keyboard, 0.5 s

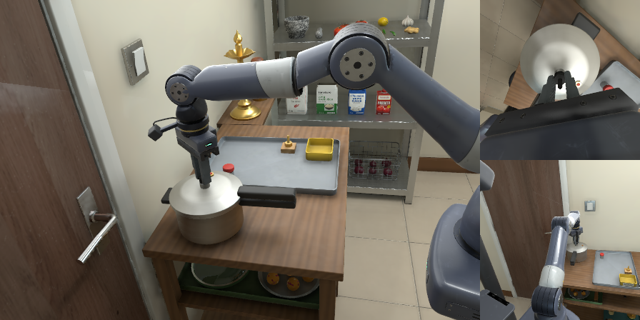R -137 488 752, 0 100 0, -57 0 82, 21. Base. Camera 1486, -5 52 86, 99 10 0

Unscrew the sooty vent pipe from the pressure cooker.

> w1 q41 x21
